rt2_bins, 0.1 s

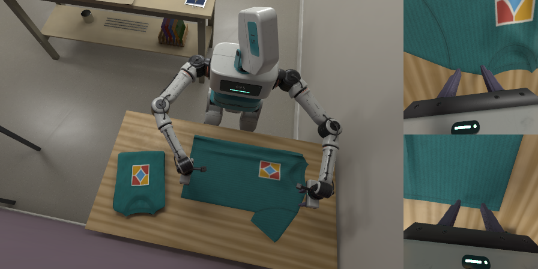R 575 -191 49, 0 0 -100, 100 0 0, 60. L 571 430 49, 0 0 -100, -100 -1 0, 60. Base. Camera 858 -58 1384, -38 -7 -92, -19 98 0

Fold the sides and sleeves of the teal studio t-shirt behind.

0 128 128 123 128 128 128 135 128 128 123 128 128 128 136 128 128 128
